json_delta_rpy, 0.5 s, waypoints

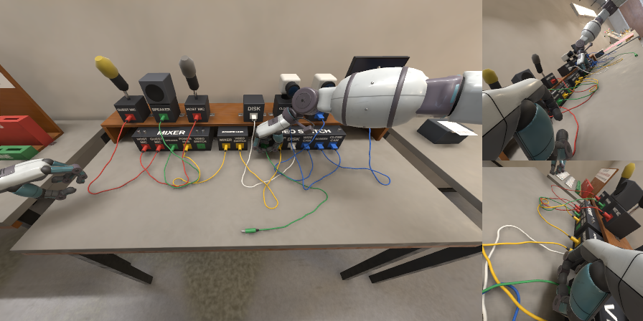R 767 -104 26, 10 -1 -100, 12 99 0, 0, tips 29 47 133, 34 65 135, 8 55 83. L 548 511 68, 32 -39 -86, -53 68 -51, 9, tips 24 -38 133, 26 -79 135, 8 -54 93. Base. Head 0 45. Camera 244 0 484, 71 0 -71, 0 -100 0

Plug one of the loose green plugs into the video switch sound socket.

{"right": {"position": {"x": -3.2, "y": 0.5, "z": -0.1}, "rotation": {"roll": 0.2, "pitch": 0.2, "yaw": -0.6}, "grip": 0.03, "thumb": {"thumb_x": -4.1, "thumb_y": -8.0, "thumb_z": 0.5}, "index": {"index_x": -7.1, "index_y": 11.8, "index_z": -0.1}, "middle": {"middle_x": 0.5, "middle_y": -0.1, "middle_z": 7.5}}, "left": {"position": {"x": 1.4, "y": -0.1, "z": -0.6}, "rotation": {"roll": 0.0, "pitch": 0.1, "yaw": 0.0}, "grip": 0.08, "thumb": {"thumb_x": 0.3, "thumb_y": -0.3, "thumb_z": 0.4}, "index": {"index_x": 0.3, "index_y": -0.5, "index_z": 0.2}, "middle": {"middle_x": -0.3, "middle_y": 0.7, "middle_z": -0.4}}, "base": {"forward": -0.1, "left": 0.0, "turn_left": 0.0}}
